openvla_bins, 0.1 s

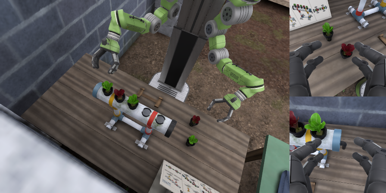R -210 -143 849, -34 93 16, -93 -35 11, 65, tips 19 -40 147, 18 41 147, -18 41 147, -18 -41 147. L 395 101 942, -72 63 29, -53 -77 36, 65, tips 18 41 146, 18 -41 146, -18 -40 146, -18 41 146. Base. Camera 1825, 8 -49 -87

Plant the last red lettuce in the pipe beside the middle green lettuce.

128 128 128 128 128 128 133 128 128 128 128 128 128 128 128 128 128 128 128 129 129 142 126 131 138 133 128 128 128 128 128 128 128 128 128 128 128 128 128 128 128
